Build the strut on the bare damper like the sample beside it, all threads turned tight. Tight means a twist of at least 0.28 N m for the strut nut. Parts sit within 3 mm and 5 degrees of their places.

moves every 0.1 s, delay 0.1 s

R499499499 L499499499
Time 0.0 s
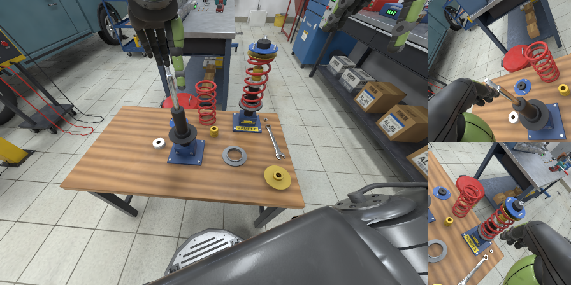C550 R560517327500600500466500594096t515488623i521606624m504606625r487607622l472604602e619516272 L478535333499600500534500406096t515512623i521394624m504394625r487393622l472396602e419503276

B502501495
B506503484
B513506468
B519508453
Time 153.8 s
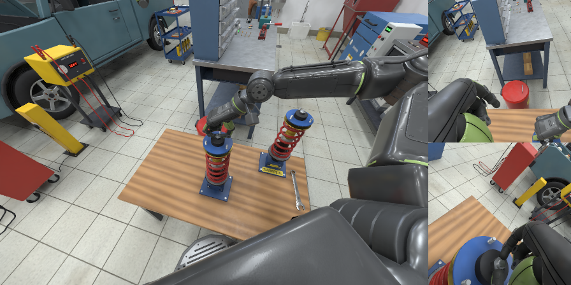C550 R503597340500600500403500526006t517532606i518562608m506544563r490542556l478542551e597530315 L475505326536593505515500401044t515494624i515413626m506457574r490460566l478461560e407507270

R500501496500534499500e499514505
R500501497500536499500e494520510
R500501497501540500500e487516514
R500501496501544500500
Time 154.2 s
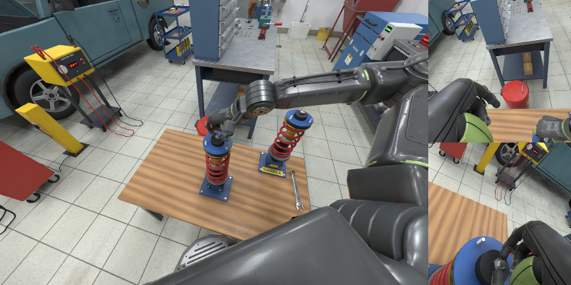C550 R503598339500600499424501565006t517532606i518562608m506544563r490542556l478542551e597535317 L475505326536593505515500401044t515494624i515413626m506457574r490460566l478461560e406507270

R500501496501548499500
R499500496500550499500e450490524
R499500496500551499500e446488522
R499500497500551499500e442488517
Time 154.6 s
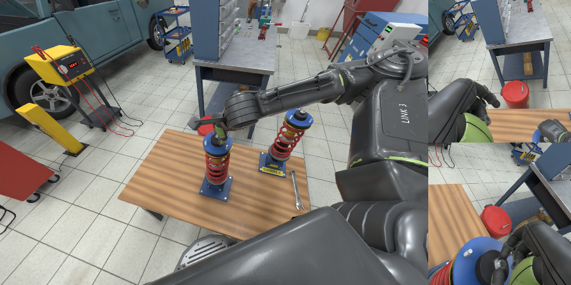C550 R504598339499600499484501599006t517532606i518562608m506544563r490542556l478542551e583535325 L474505326536593505515500401044t515494624i515413626m506457574r490460566l478461560e406507270

R498501497500551499500e445487512
R498501497500551498500e446478505
R498500497500543498500e456476499
R498500497501524499500
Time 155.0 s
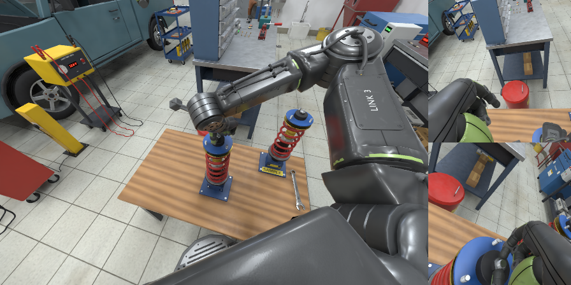C550 R504598338499600499556502583006t517532606i518562608m506544563r490542556l478542551e561527330 L475505326536593505515500401044t515494624i515413626m506457574r490460566l478461560e407506271

R499500498
hold
hold
Rt500502499i501495498m500501500
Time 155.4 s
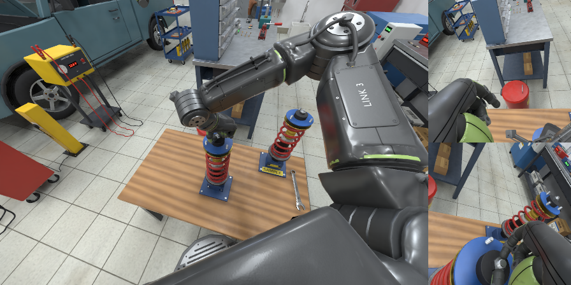C550 R504598338499600500573501569006t517532606i518562608m506544563r490542556l478542551e555524330 L475505326536593505515500401044t515494624i515413626m506457574r490460566l478461560e407506270

Rt500501500i500499500m500501500
Rt500498500i500502500m500499500
Rt500495501i500504500m500499500
Rt500495500i500504499
hold
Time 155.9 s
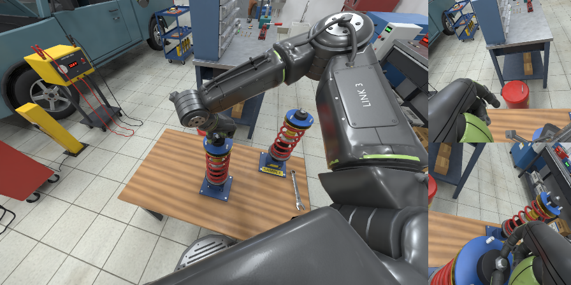C550 R503598338499600500572501569010t517529606i518565608m506544563r490542556l478542551e555524330 L475505326536593505515500401044t515494624i515413626m506457574r490460566l478461560e407506270

Rt500499500m500500504r500498502l500499501
Rm500500506r500498506l501498505
R500498499500497500500m500500508l500499503
R500498499500489500500m500500506l501499505
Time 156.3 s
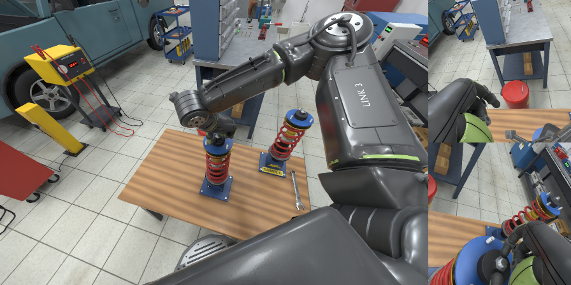C550 R504598338500600500572501569013t517527606i518567608m506543568r490540560l478540554e555524330 L475505326536593505515500401044t515494624i515413626m506457574r490460566l478461560e407506270

R501499499500476500500m500500505r500500502l500499504
R501499500500461500500r500500502e530497495
R501499500500450500500r500500502
R501499500500446500500r500500502l501500501e552503487
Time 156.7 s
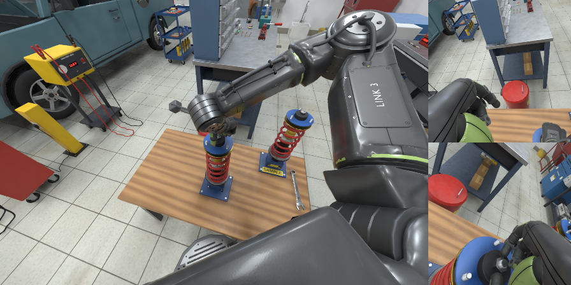C550 R504598339500600499525501597013t517527606i518567608m506543574r490540564l478539559e568524328 L475505326536593505515500401044t515494624i515413626m506457574r490460566l478461560e407506270

R501499499500446500500r500500502
R500498500500447500500t500499500
R499499500500449500500e547514480
R499499500500455501500e533504481
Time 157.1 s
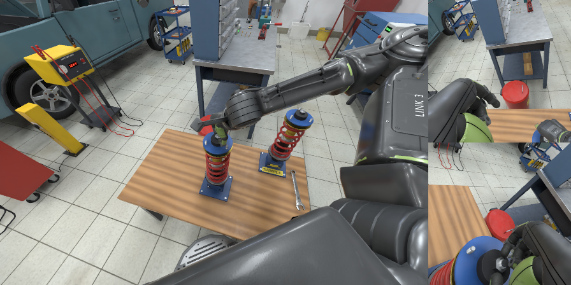C550 R503598339501600499458501591014t517527606i518567608m506543574r490540565l479539559e585527322 L475505326536593505515500401044t515494624i515413626m506457574r490460566l478461560e407506271

R499499499500460501500
R498499499500463500500
R499499500500465500500
R499498501500466500500e506510499
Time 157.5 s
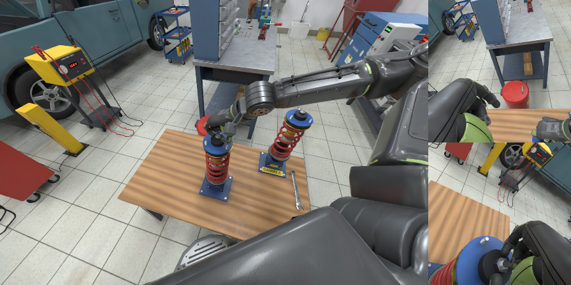C550 R503598339500600500411501546014t517526606i518567608m506543574r490540566l479539559e597529315 L475505326536593505515500401044t515494624i515413626m506457574r490460566l478461560e406507271

R499499500500466500500
R499499498500465500500
R499499498500464501500
R498499498500462500500
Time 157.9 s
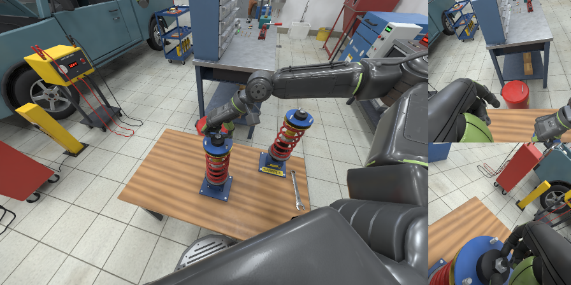C550 R503598339500600500400500503014t517526606i518567608m506543574r490540566l479539559e597534317 L475505326536593505515500401044t515494624i515413626m506457574r490460566l478461560e407507270

R498499498500456500500
R498499497500449500500
R499499497500445500500e460508523
R499499498500445500500
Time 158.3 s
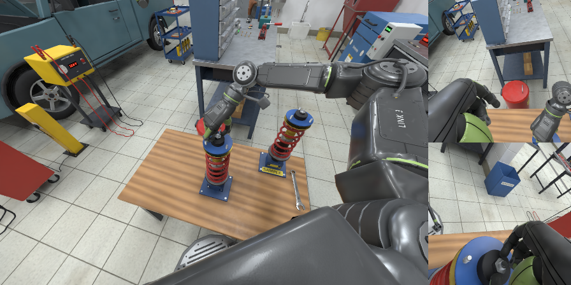C550 R503598339500600500421500439014t517526606i518567608m506543574r490540566l479539559e588540324 L475505326536593505515500401044t515494624i515413626m506457574r490460566l478461560e407507270

R499499498500445500500e452503519
R499499498500445499500
R500499498500445499500e453498511
R500499498500449499500
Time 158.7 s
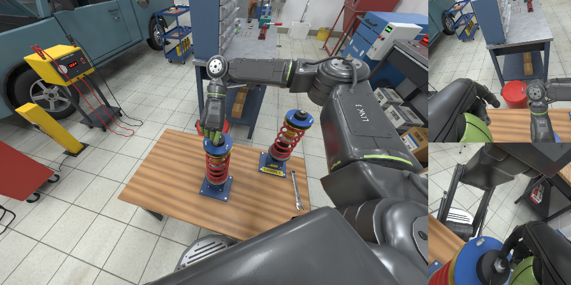C550 R502598338499600499491499400014t517526606i518567608m506543574r490540566l479539559e569542331 L475505326536593505515500401044t515494624i515413626m506457574r490460566l478461560e407506270

R500499498501468499500
R500499498501488500500
hold
hold
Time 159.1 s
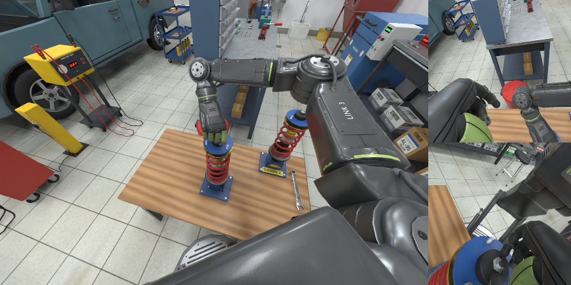C550 R502598338499600499530500405014t517526606i518567608m506543574r490540566l479539559e559541333 L475505326536593505515500401044t515494624i515413626m506457574r490460566l478461560e407506270

R501499500
hold
hold
R500499500
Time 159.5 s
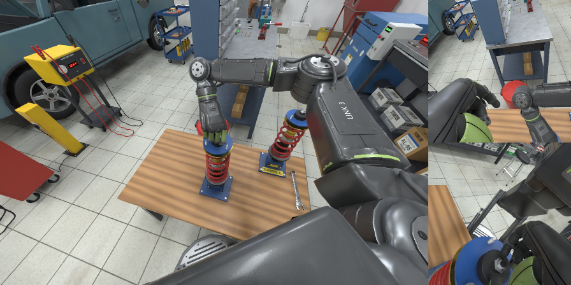C550 R503598338499600500530500405014t517526606i518567608m506543574r490540566l479539559e559541333 L475505326536593505515500401044t515494624i515413626m506457574r490460566l478461560e407506270

R501500500
hold
hold
hold
Rt500505500i500495500
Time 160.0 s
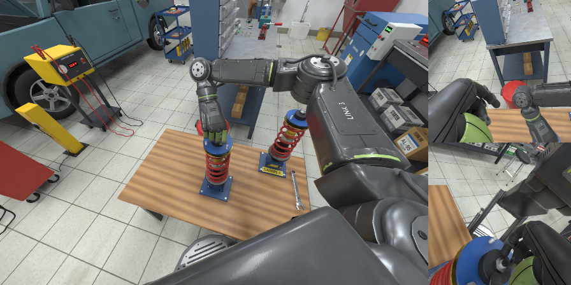C550 R503598339499600500530500405014t517526606i518567608m506543574r490540566l479539559e559542333 L475505326536593505515500401044t515494624i515413626m506457574r490460566l478461560e407506270

hold
Ri500495500
Rt500502500i500499500
Ri500501500
Rt500503498i501494497
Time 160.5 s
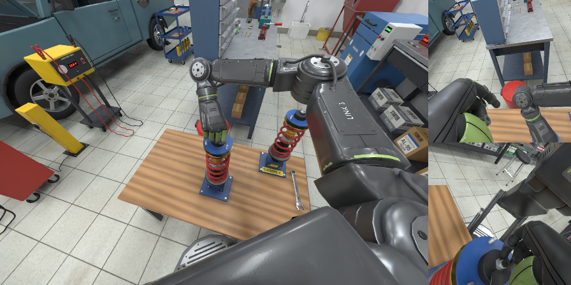C550 R503598339499600500530500405007t517531606i518564608m506543574r490540566l479539559e559542333 L475505326536593505515500401044t515494624i515413626m506457574r490460566l478461560e407506270

Rt502516491i504481489m500500498r500500498l500500498
Rt504526483i507473480m500500497r500500497
R500498499500511500500t504530480i507471477m500500497l500500497
R500498499500531500500t505531478i508470475m500500497r500500497e520500497
R501498499500544500500i508469475m500500497r500500497l501501498
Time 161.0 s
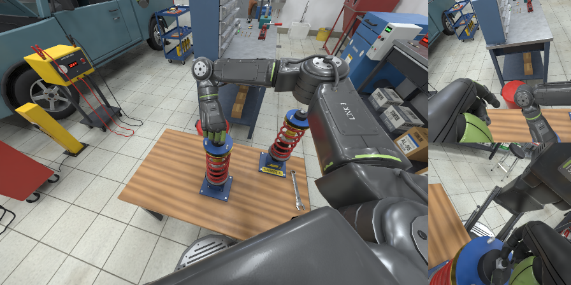C550 R503598339500600500517500402005t518533606i518563608m507543571r490540563l479539557e560542333 L475505326536593505515500401044t515494624i515413626m506457574r490460566l478461560e407506270

R501498498500548500500i508468474m500500497l501501498e538500491
R501498498500549500500m500500497r500500497l500501498
R501498497500549500500e540496485
R501499497500549500500t504530477m500500497r500501497l500500498
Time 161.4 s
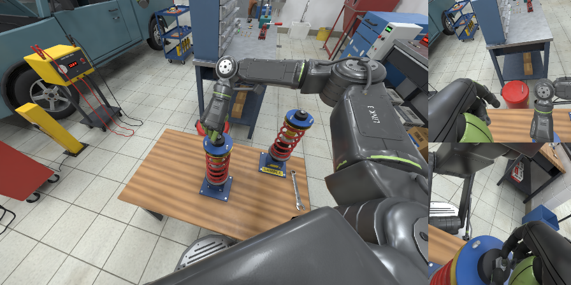C550 R503598339500600500440500420005t518534606i518563608m507544567r491540559l479541554e580541327 L475505326536593505515500401044t515494624i515413626m506457574r490460566l478461560e407506270

R500499497500549500500
R500499497500548500500i508468473m500500497r499501498l500501498e533491480
R500499497500548500500
R499498496500544500500e519481483
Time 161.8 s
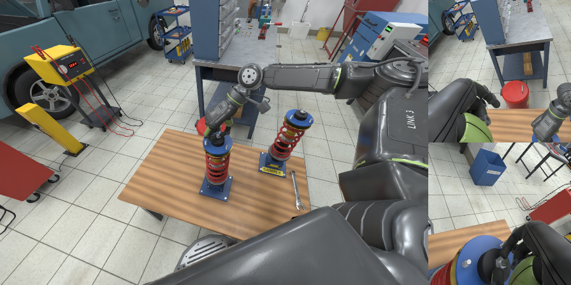C550 R503598339500600500404500471004t518534606i518563608m507544564r490541557l479541552e591539321 L475505326536593505515500401044t515494624i515413626m506457574r490460566l478461560e406506270

R499498496501538501500m500502499r500502499e512480486
R499498496501534500500
R499498497500530500500e503492495
R498498497500526500500e501503500
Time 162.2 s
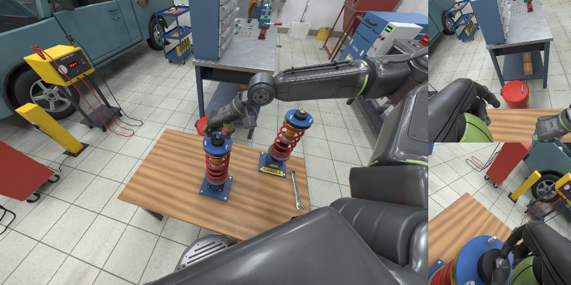C550 R503598339500600499404500526005t517534606i518564608m507545562r490543556l478542551e597531315 L474505326536593505515500401044t515494624i515413626m506457574r490460566l478461560e406507270

R498498497501523500500
R498498497501522500500
R498498498501522499500
R499498498501522499500
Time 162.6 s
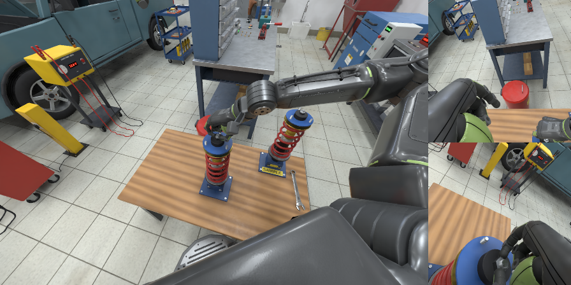C550 R503598338499600499419500558005t515534606i518564608m507545562r490543556l478542551e597532315 L475505326536593505515500401044t515494624i515413626m506457574r490460566l478461560e406507270

R499498498501522500500
R499498498501522500500
R499498498500522499500e482491509
R499498498500522499500
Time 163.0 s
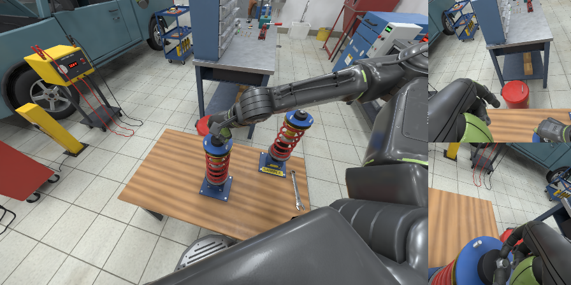C550 R503598338499600499445500584005t515535606i518564608m507545562r490543556l478542551e592530319 L475505326536593505515500401044t515494624i515413626m506457574r490460566l478461560e406507270

R499498498501522499500
R499498498501522499500
R499498498500522499500
R499498498500522500500
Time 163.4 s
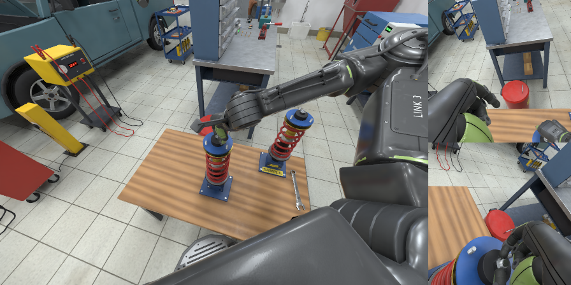C550 R503598338499600500475500597005t515535606i518564608m507545562r490543556l478542551e583527323 L475505326536593505515500401044t515494624i515413626m506457574r490460566l478461560e407506270

R499498499500520500500
R499498499500515499500e482494506
R500498499500510499500
R500498499500508500500t510529476l500500499
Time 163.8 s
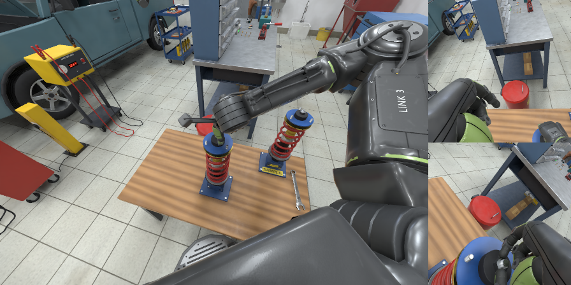C550 R503598338500600500495500600005t513535606i518564609m507545562r490543556l478542551e577526326 L475505326536593505515500401044t515494624i515413626m506457574r490460566l478461560e407506270

R500498499500508500500
R500498499500508500500
R500498499500508500500
R500499499500500500500
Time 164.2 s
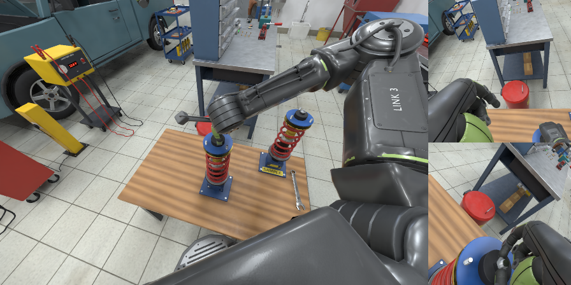C550 R503598338499600500506500600005t513535606i519564609m507545562r490543556l478542551e574526326 L475505326536593505515500401044t515494624i515413626m506457574r490460566l478461560e407506270

hold
hold
hold
hold
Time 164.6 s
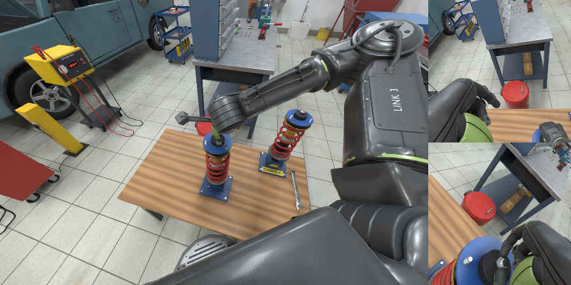C550 R503598338499600500504500600005t514535606i519564608m507545562r490543556l478542551e574526327 L475505326536593505515500401044t515494624i515413626m506457574r490460566l478461560e407506270

Rt509528479i506469476
Rt504514492i502483492
Rt500499500i500501500
Rt500498500i501503500
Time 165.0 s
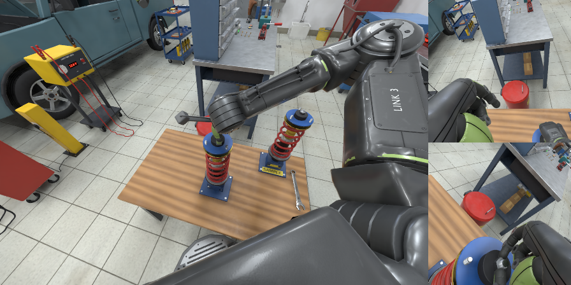C550 R503598338499600500504500600005t514534607i517563609m507545562r490543556l478542551e574526327 L475505326536593505515500401044t515494624i515413626m506457574r490460566l478461560e407506270

Rt500495501i501506500
Rt501492500i500507500m500499504r500499502l500499501
Rt502492500i499503499m500498507r500498506l501498505
Rt502496499i499500499m500498507r500499505l501499504
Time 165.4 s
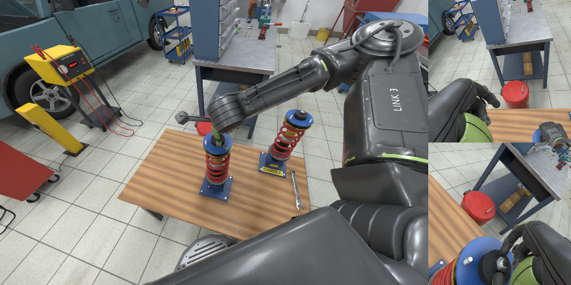C550 R503598338499600500504500600015t515528607i518570609m507545565r490542557l478541551e574526327 L475505326536593505515500401044t515494624i515413626m506457574r490460566l478461560e407506271

Rm500499507r500499503l501499506
R500490498t501500500r500500502
R501478499m500500503r500500502l500499504
R511471503r500500502l500500502
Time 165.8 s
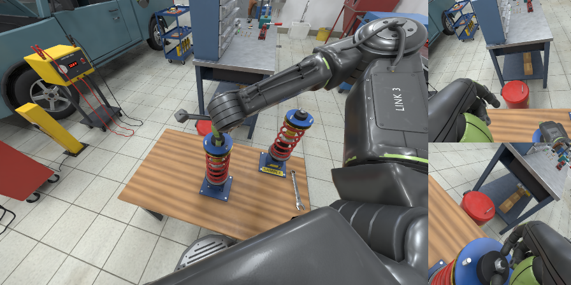C550 R503595338499600500504500600016t516525606i517569608m507543573r490541562l479539558e574525326 L475505326536593505515500401044t515494624i515413626m506457574r490460566l478461560e407506270

R525470508r500500502
R538479511r500500502e545501477
R546490514m500501501r500500502
R541498513
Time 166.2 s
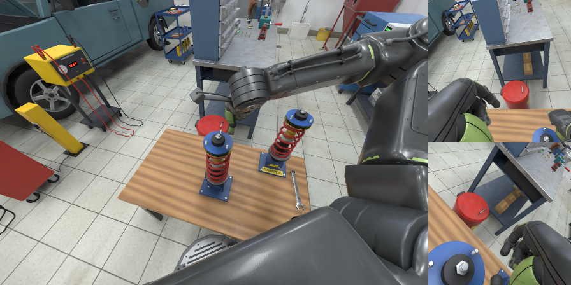C550 R515585342499600500504500600016t517525606i517569608m507543574r490541565l478539559e588523319 L475505326536593505515500401044t515494624i515413626m506457574r490460566l478461560e407506271

R530500510r500499501
R516499505
R505499501
hold
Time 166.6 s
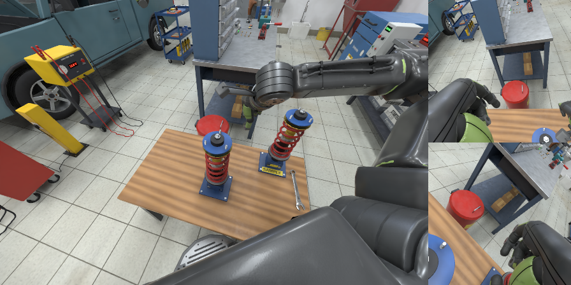C550 R526585346499600499504501600016t517525606i517569608m507544574r490540566l479539559e601529311 L474505326536593505515500401044t515494624i515413626m506457574r490460566l478461560e406507270

hold
hold
hold
hold
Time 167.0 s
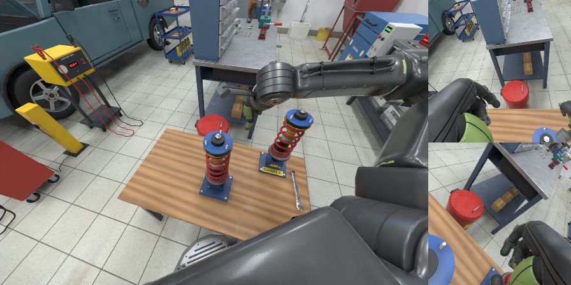C550 R527586347499600500504501600016t517525606i517569608m507544574r490540566l479539559e602530311 L475505326536593505515500401044t515494624i515413626m506457574r490460566l478461560e407507271

hold
hold
hold
hold
hold
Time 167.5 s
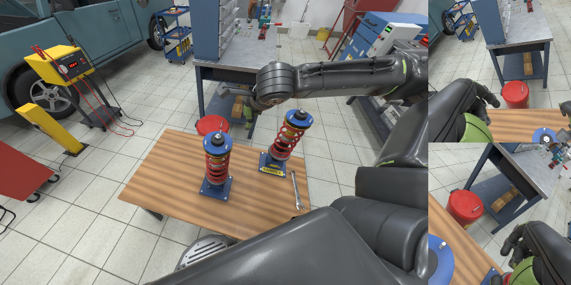C550 R527586347499600500504500600016t517525606i517569608m507544574r490540566l479539559e602530311 L475505326536593505515500401044t515494624i515413626m506457574r490460566l478461560e407506270

hold
hold
hold
hold
